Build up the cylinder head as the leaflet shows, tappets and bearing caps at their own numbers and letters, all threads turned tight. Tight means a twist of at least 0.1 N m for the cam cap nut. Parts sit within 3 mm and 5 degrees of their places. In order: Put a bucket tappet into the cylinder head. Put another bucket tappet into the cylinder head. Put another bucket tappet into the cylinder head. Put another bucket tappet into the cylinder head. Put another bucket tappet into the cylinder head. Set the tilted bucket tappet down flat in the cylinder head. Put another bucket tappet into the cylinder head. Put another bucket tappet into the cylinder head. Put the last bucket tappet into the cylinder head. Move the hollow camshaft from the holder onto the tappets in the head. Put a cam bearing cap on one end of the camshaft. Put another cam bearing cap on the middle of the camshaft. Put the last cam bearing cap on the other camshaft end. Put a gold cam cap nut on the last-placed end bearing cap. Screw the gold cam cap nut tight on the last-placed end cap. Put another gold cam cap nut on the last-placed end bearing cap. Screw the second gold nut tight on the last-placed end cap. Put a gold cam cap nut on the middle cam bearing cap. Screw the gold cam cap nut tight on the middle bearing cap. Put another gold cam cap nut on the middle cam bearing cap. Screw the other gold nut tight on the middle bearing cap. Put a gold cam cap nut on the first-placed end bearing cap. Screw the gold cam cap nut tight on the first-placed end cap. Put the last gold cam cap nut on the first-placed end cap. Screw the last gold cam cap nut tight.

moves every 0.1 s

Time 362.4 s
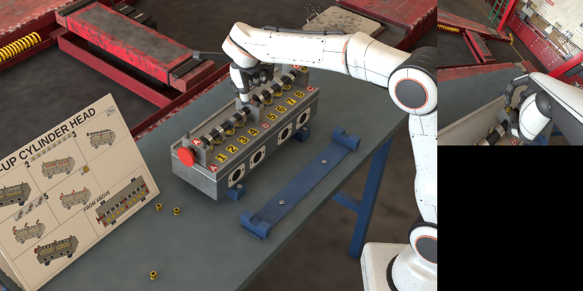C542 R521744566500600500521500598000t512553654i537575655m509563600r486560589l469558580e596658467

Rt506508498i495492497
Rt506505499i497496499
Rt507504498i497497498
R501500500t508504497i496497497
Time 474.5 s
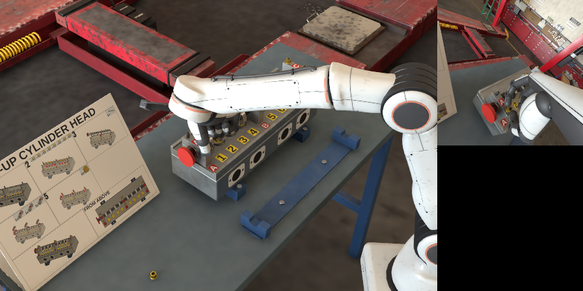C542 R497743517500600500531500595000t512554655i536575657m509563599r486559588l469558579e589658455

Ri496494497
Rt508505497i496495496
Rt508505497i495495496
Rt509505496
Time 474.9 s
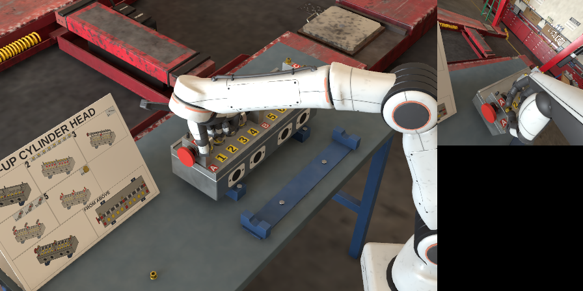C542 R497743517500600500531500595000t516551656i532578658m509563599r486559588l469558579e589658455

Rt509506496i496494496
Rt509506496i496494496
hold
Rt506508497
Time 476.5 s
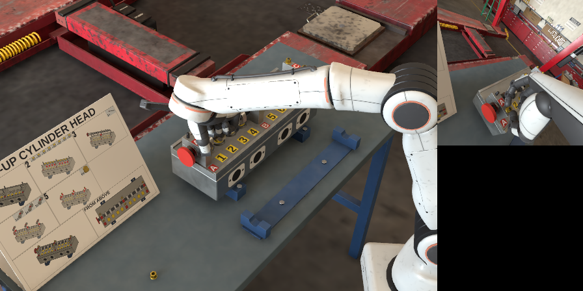C542 R497743517500600500531500595000t512553655i536575658m509563599r486559588l469558579e589658455

Rt508504498i496495497
Rt508505497i496495496
Rt509505497i495495496
Rt509505497i495495496
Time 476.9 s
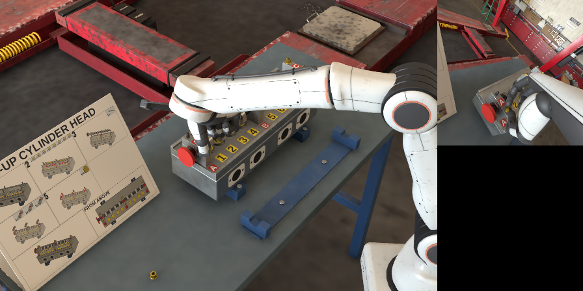C542 R497743517500600500531500595000t517551656i531578658m509563599r486559588l469558579e589658455

Rt508506496i495494496
Rt508506496
hold
Rt503500500i499500499
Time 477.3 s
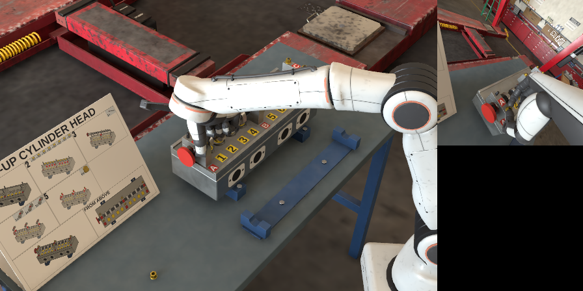C542 R497743517500600500531500595000t523549654i526579658m509563599r486559588l469558579e589658455

Rt502497500i499503499
Rt502495500i499505499
Rt499496500i501504500
Rt493499500i506501500
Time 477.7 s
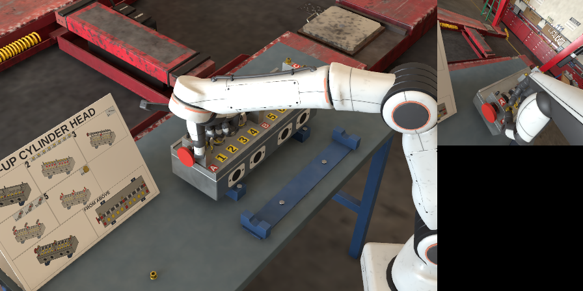C542 R497744517500600500531500595008t524545655i527584657m509563599r486559588l469558579e589658455

Rt488504500i511497500
Rt488506500i511494500
Rt493507500i506494500
Rt500507499i500493499
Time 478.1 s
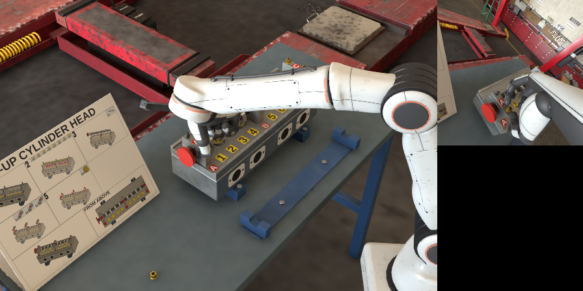C542 R497743517500600500531500595000t510552655i539577657m509563599r486559588l469558579e589658455

Rt505508498i495492497
Rt506508498i494492497
Rt507505499i496495498
R501500500t507504499i496495497
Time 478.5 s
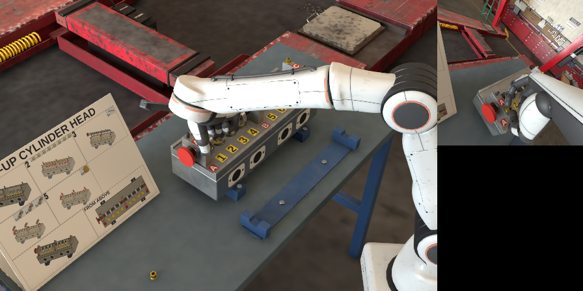C542 R497743517500600500531500595000t513554655i536575658m509563599r486559588l469558579e589658455

Rt508504498i496495496
Rt508504497i495495496
Rt509504497i495495496
Rt509505497i495494496
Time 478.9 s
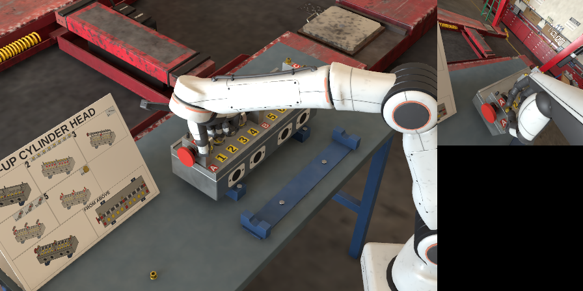C542 R497743517500600500531500595000t518551655i530578658m509563599r486559588l469558579e589658455

Rt509506497i496494496
Rt508506497
Rt507507497
Rt503498500i500501499
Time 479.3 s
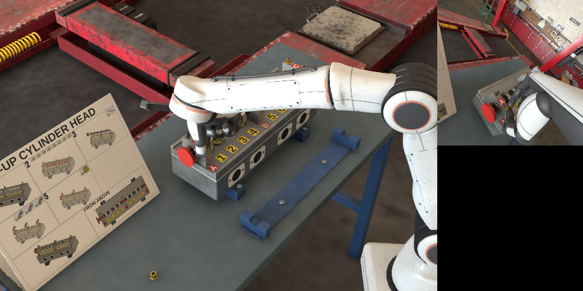C542 R497743517500600500531500595000t524549655i526579658m509563599r486559588l469558579e589658455

Rt502495500i500504499
Rt500495500i500504499
Rt495498500i504503500
Rt490502500i509499500
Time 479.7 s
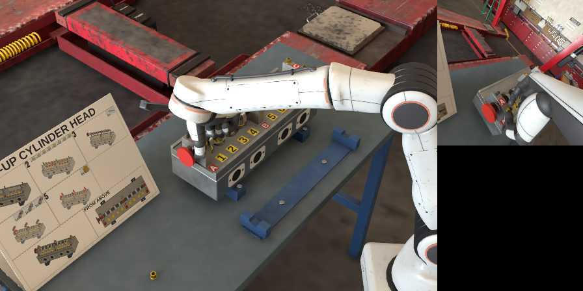C542 R497744517500600500531500595007t521545655i529583657m509563599r486559588l469558579e589658455

Rt487505500i511495500
Rt491507500i508494500
Rt497507499i502494499
Rt504508499i497493498
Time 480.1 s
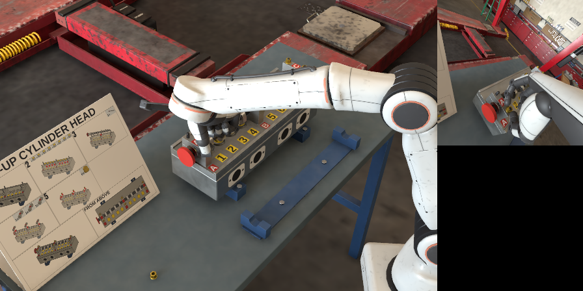C542 R497744517500600500531500595000t511553654i538576657m509563599r486559588l469558579e588658455

Rt506508498i494492497
Rt507505499
hold
Rt508505498i496494497
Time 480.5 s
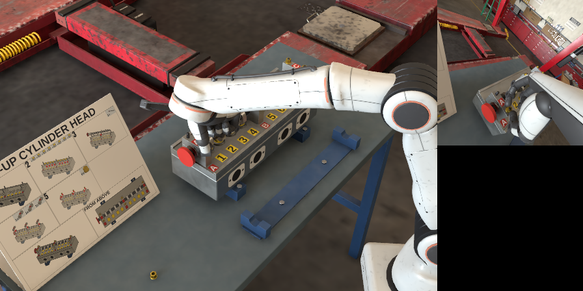C542 R497743517500600500531500595000t512553656i535576658m509563599r486559588l469558579e589658455

Rt509505497i496495496
Rt509505497i495495496
Rt510505496i495494495
Rt510506496i496494496
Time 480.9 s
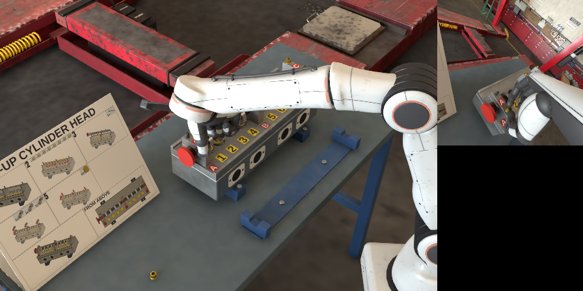C542 R497743517500600500531500595000t519550655i529579658m509563599r486559588l469558579e589658455

Rt508507496i497493496
Rt507508496
Rt502500499i499500499
Rt501497500i500503499
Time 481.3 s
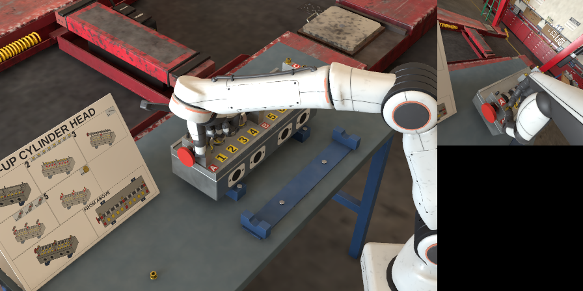C542 R497744517500600500531500595001t524549655i526579658m509563599r486559588l469558579e589658455

Rt501495500i500505499
Rt498497500i502503500
Rt492500500i507500500
Rt488504500i511496500
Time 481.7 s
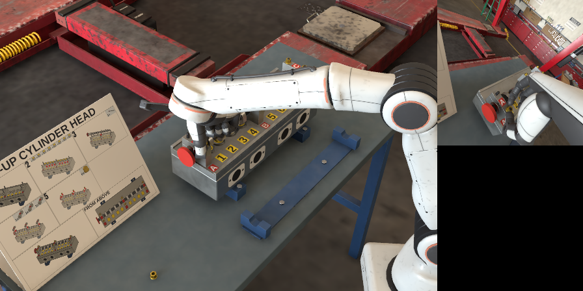C542 R497744517500600500531500595006t519546655i531583657m509563599r486559588l469558579e588658455

Rt488506500i510494500
Rt494506500i504494500
Rt501507499i499493498
Rt506508498i495492497
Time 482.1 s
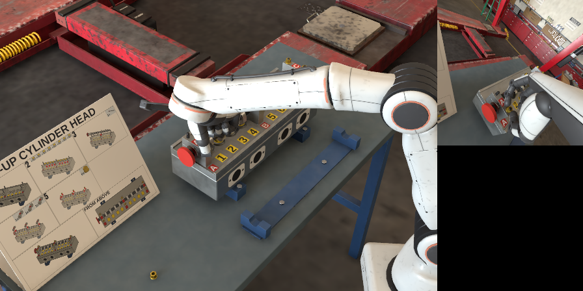C542 R497744517500600500531500595000t512553654i537574656m509563599r486559588l469558579e589658455

Rt507508498i495493497
Rt507505499i496495498
Rt508505498i496495497
Rt508504497i495495496
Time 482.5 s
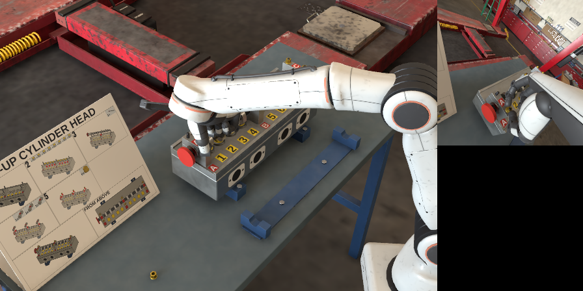C542 R497743517500600500531500595000t514552656i535576658m509563599r486559588l469558579e589658455

Rt509505497i495495496
Rt508506497i495495496
Rt508506496i496494496
Rt508507496i496494496
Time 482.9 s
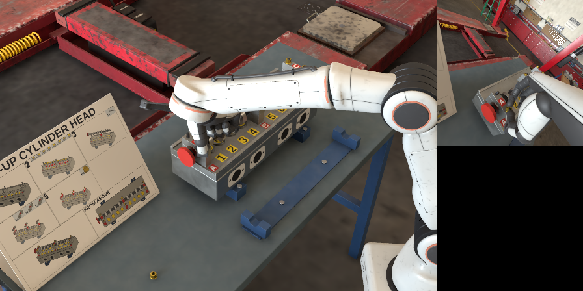C542 R497743517500600500531500595000t520550655i528578658m509563599r486559588l469558579e589658455

Rt508507496
hold
Rt502497500i500502499
Rt501495500i500505499
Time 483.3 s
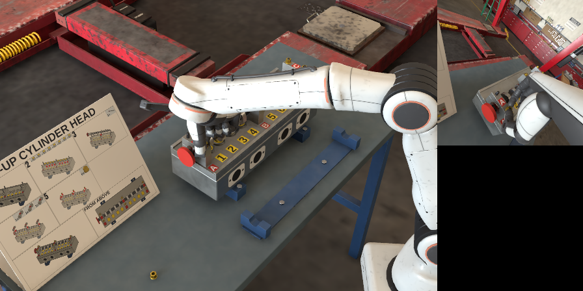C542 R497743517500600500531500595001t524549654i526579658m509563599r486559588l469558579e589658455

Rt499495500
Rt494498500i505502500
Rt489503500i510497500
Rt487506500i511494500
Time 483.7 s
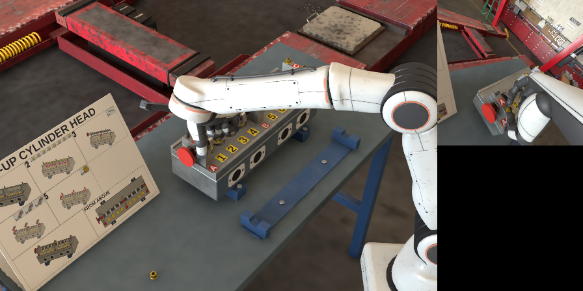C542 R497744517500600500531500595006t518546655i532583657m509563599r486559588l469558579e588658455

Rt492507500i507494500
Rt499507499i501494499
Rt504507499i496493498
Rt506508498i494492497
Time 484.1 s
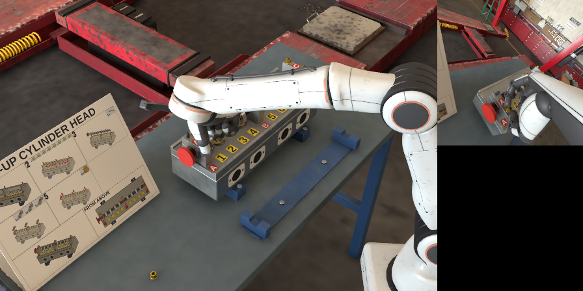C542 R497744517500600500531500595000t512554654i536574657m509563599r486559588l469558579e589658455

Rt507505499i496495498
hold
Rt507504498i496495497
Rt508504497i495495496
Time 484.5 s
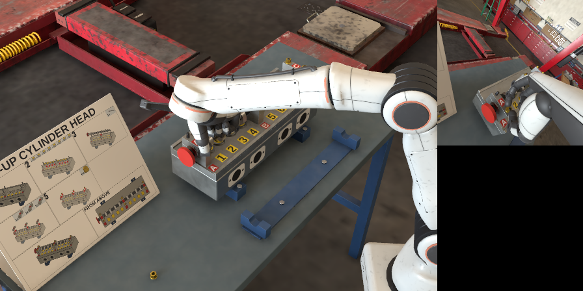C542 R497743517500600500531500595000t515552655i534576658m509563599r486559588l469558579e589658455

Rt509504497i495495496
Rt509505497i496495496
Rt509506497i496494496
Rt508506497
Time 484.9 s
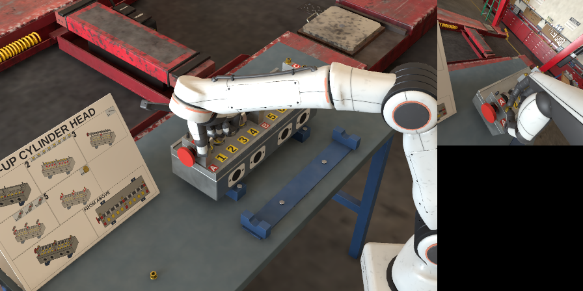C542 R497743517500600500531500595000t521550655i527579658m509563599r486559588l469558579e589658455

R500500500t507507497
Rt503498500i499501499
Rt502495500i499504499
Rt501495500i499504499
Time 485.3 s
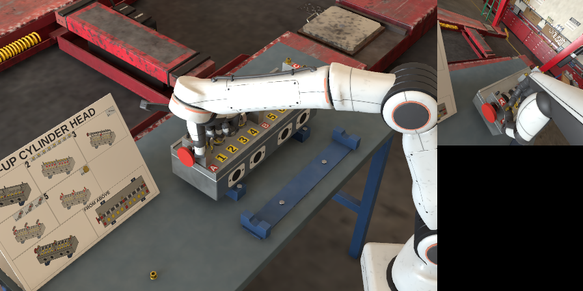C542 R497744517500600500531500595005t525546655i526582657m509563599r486559588l469558579e589658455

Rt496497500i503503500
Rt491501500i508499500
Rt487505500i511496500
Rt489507500i509494500
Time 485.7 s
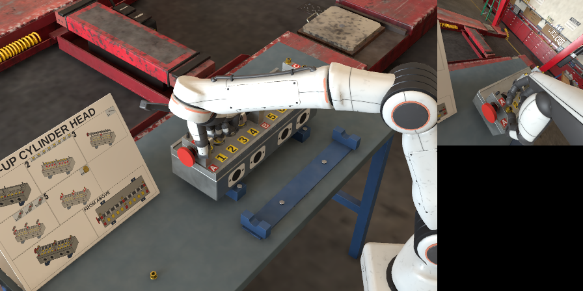C542 R497744517500600500531500595003t513548655i536580657m509563599r486559588l469558579e588658455

Rt496507499i504494499
Rt503507499i498493498
Rt507508498i495492497
Rt507505499i495494498
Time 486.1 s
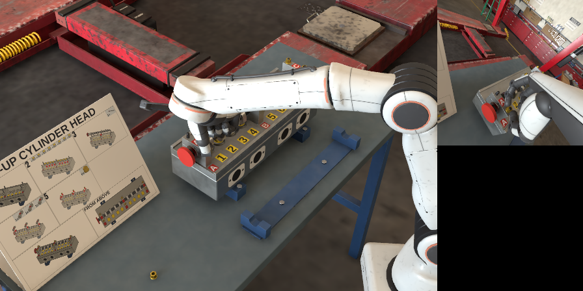C542 R497744517500600500531500595000t511554655i537575657m509563599r486559588l469558579e589658455

hold
Rt508505498i496495497
Rt509505497i496495496
Rt509505497i495495496
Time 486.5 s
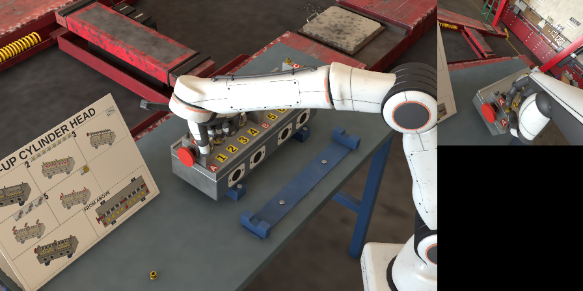C542 R497743517500600500531500595000t514552656i534577658m509563599r486559588l469558579e589658455

Rt510505496i495494495
Rt509506496i495494495
Rt508507496i497493496
Rt507507497
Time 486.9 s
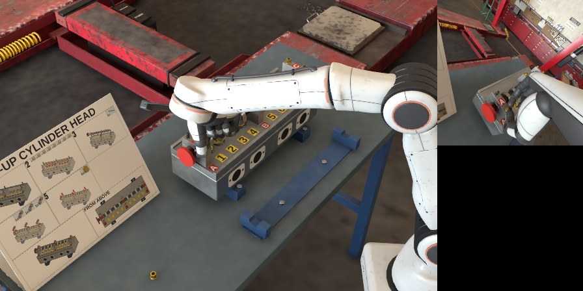C542 R497744517500600500531500595001t521549655i526579658m509563599r486559588l469558579e589658455

Rt504500500i500500499
Rt502497500i500503499
Rt500495499i499505499
Rt498497500i501503500
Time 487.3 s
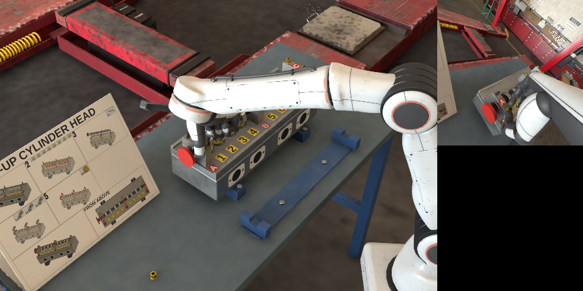C542 R497744517500600500531500595007t524545654i525583657m509563599r486559588l469558579e589658455

Rt493499500i506501500
Rt488504500i510497500
Rt488506500i511494500
Rt493507500i506494500
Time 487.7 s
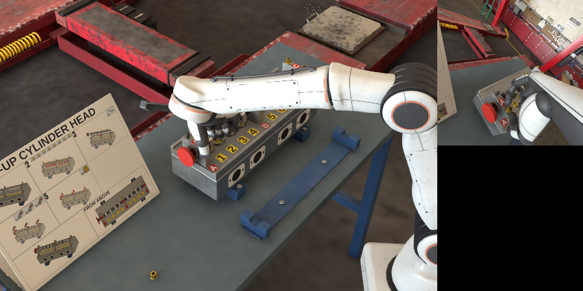C542 R497744517500600500531500595000t511549655i538579657m509563599r486559588l469558579e588658455

Rt500507500i500493499
Rt505508498i495492497
Rt507508498i495492497
Rt507505499i496495498
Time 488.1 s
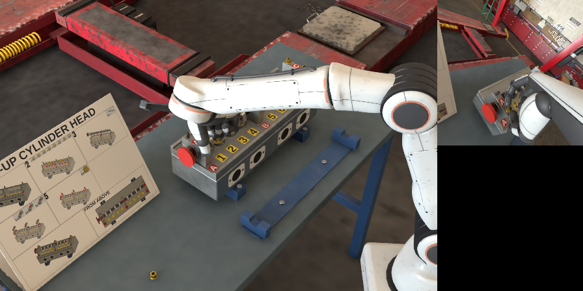C542 R497744517500600500531500595000t512554655i536574657m509563599r486559588l469558579e588658455

Rt508504498i496495497
Rt508504497i495495496
Rt508505497i495495496
Rt509505497
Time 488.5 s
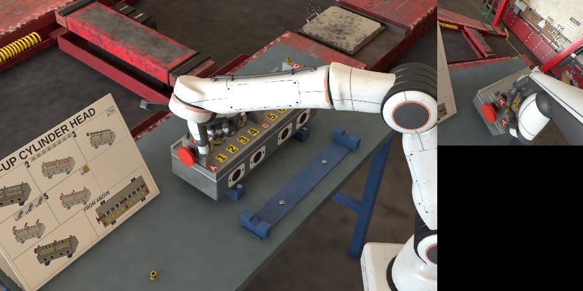C542 R497743517500600500531500595000t516551656i532577658m509563599r486559588l469558579e589658455

Rt509506496i496494496
Rt509506496i496494496
hold
Rt506507497
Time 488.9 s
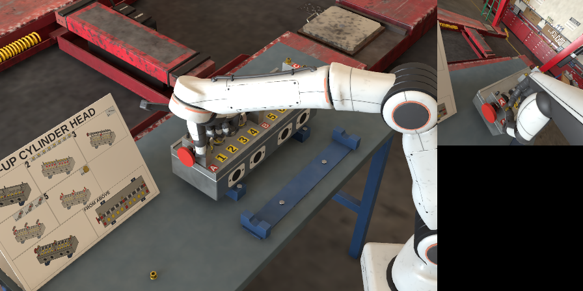C542 R497744517500600500531500595000t523549655i526579658m509563599r486559588l469558579e589658455

Rt502498500i499502499
Rt501495500i499505499
Rt500495500
Rt495498500i504502500
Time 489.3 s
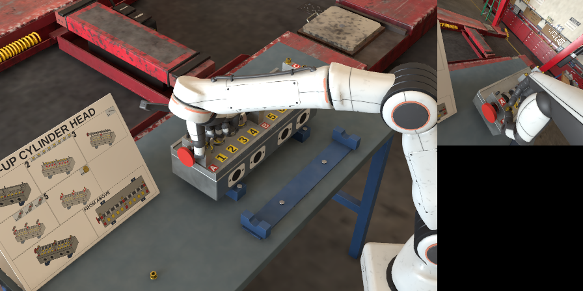C542 R497744517500600500531500595007t524545655i525583657m509563599r486559588l469558579e588658455

Rt490502500i509498500
Rt487505500i511495500
Rt491507500i508494500
Rt497507499i502494499
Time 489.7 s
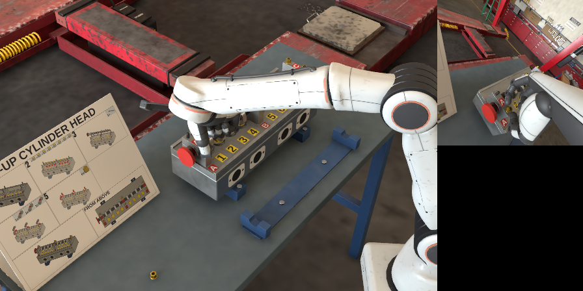C542 R497744517500600500531500595000t510551655i538578657m509563599r486559588l469558579e588658455

Rt503508499i497493498
Rt507508498i495492497
Rt507505499
Rt507504499
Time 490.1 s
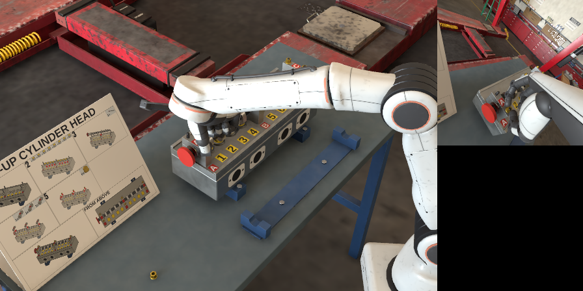C542 R497743517500600500531500595000t513554655i536575657m509563599r486559588l469558579e589658455

Rt507504498i496495497
Rt508503497i495495496
Rt509504497i495496496
Rt509505497i495495496
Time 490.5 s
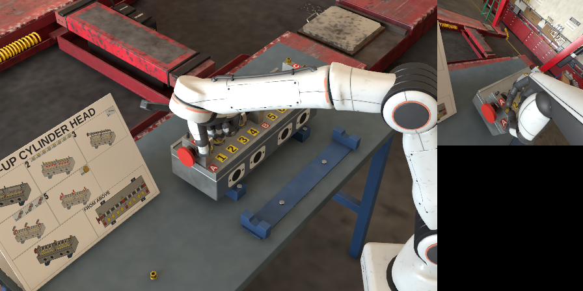C542 R497744517500600500531500595000t517551655i532577658m509563599r486559588l469558579e589658455

Rt509505497i496495496
Rt508506497i496494497
Rt507506497i498494497
Rt503499500i499501500
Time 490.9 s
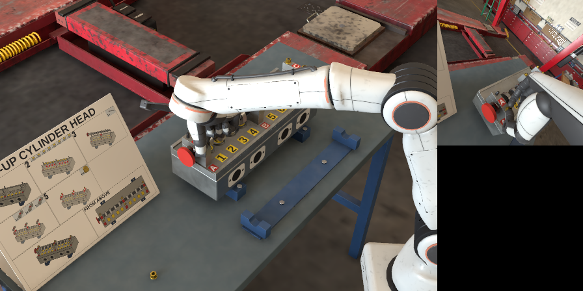C542 R497743517500600500531500595000t523550654i526578658m509563599r486559588l469558579e589658455

Rt502496500i500504499
Rt501495500i500505499
R501500500t497496500i502503500
Rt492500500i507500500
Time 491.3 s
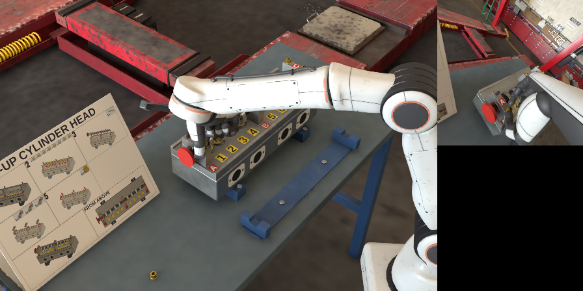C542 R497744517500600500531500595007t524545654i527583657m509563599r486559588l469558579e588658455

Rt488504500i511496500
Rt488507500i509494500
Rt494507500i504494500
Rt501507499i499493498
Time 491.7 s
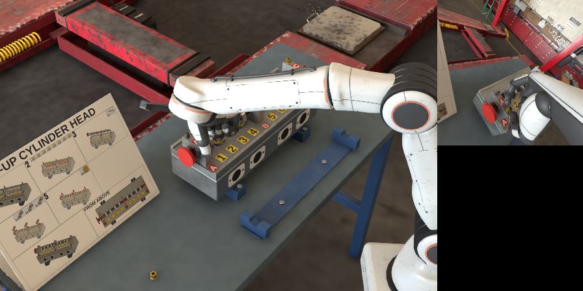C542 R497744517500600500531500595000t510552655i538576657m509563599r486559588l469558579e588658455

Rt506508498i495492497
Rt507507498i495493497
Rt507504499i496495498
Ri496495497
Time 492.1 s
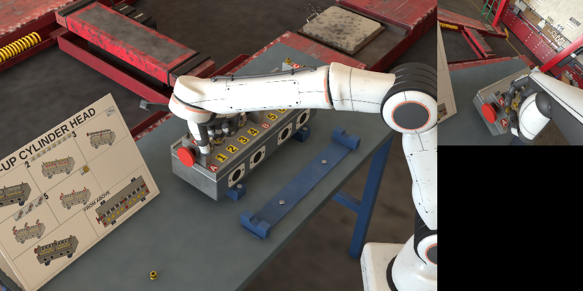C542 R497744517500600500531500595000t513554655i536575658m509563599r486559588l469558579e589658455

Rt508504498
Rt508504497i495495496
Rt509505497i495495496
Rt509505497i495494496
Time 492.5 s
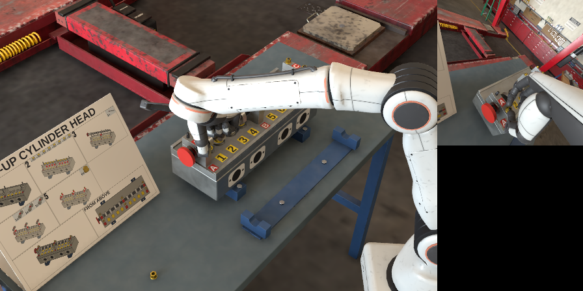C542 R497744517500600500531500595000t519550655i530578658m509563599r486559588l469558579e589658455

Rt508506497i496494496
Rt507507497
hold
Rt502498499i499502499
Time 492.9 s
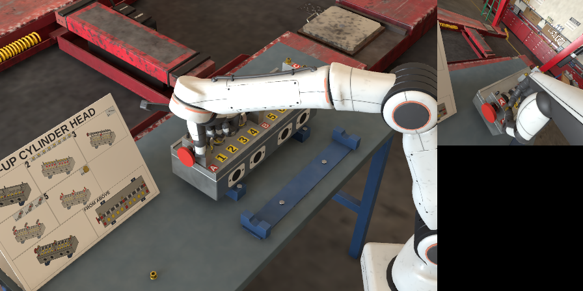C542 R497744517500600500531500595000t524549655i526579658m509563599r486559588l469558579e589658455

Rt500495499i499505499
Rt499495500i500504500
Rt494498500i505502500
Rt489503500i510498500
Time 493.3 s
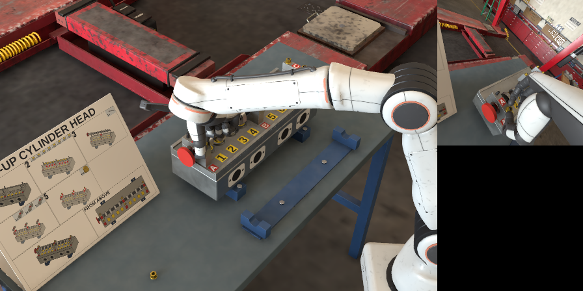C542 R497744517500600500531500595007t522545655i527583657m509563599r486559588l469558579e588658455

Rt487506500i511494500
Rt492507500i507494500
Rt499507500i501494499
Rt505507499i496493498
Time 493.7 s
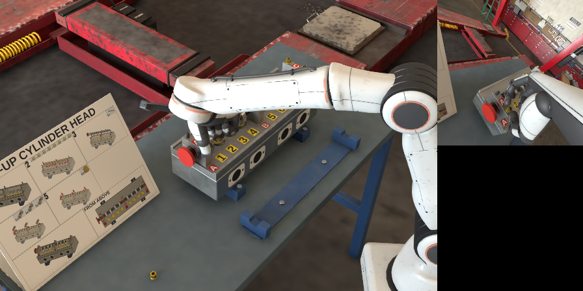C542 R497744517500600500531500595000t511553655i537575657m509563599r486559588l469558579e588658455

Rt507508498i495492497
Rt507505499
Ri496495497
Rt507504498
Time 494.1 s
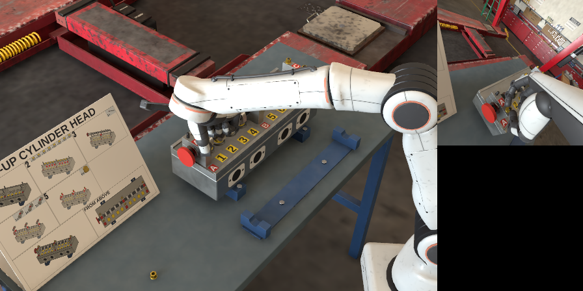C542 R497743517500600500531500595000t514554655i535575658m509563599r486559588l469558579e589658455

Rt508504497i495495496
Rt509504497i495495496
Rt509505497i495495496
Rt509506497i496494496
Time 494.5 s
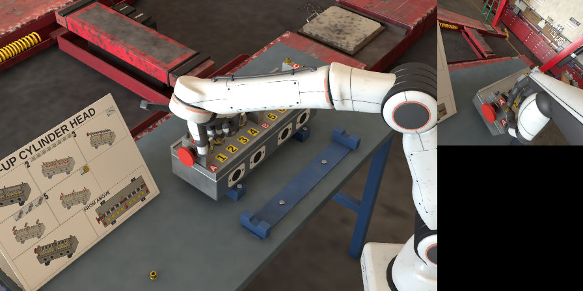C542 R497744517500600500531500595000t520550655i529578658m509563599r486559588l469558579e589658455

Ri497494496
Rt507507497
Rt503498499i499501499
Rt502495499i500504499
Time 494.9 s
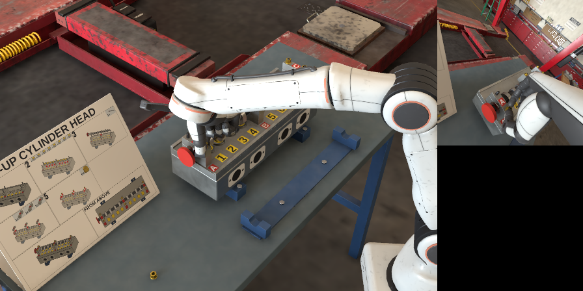C542 R497744517500600500531500595002t525548655i526580658m509563599r486559588l469558579e589658455

Rt500495500i499505499
Rt496497500i503503500
Rt490501500i508499500
Rt487505500i511495500
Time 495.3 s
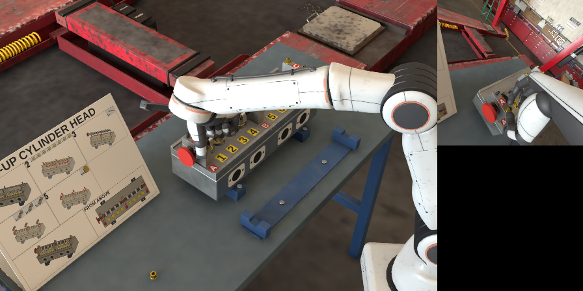C542 R497744517500600500531500595006t517546654i532582657m509563599r486559588l469558579e588658455

Rt489506500i509494500
Rt496507500i503494500
Rt503507499i498493498
Rt507508498i495492497
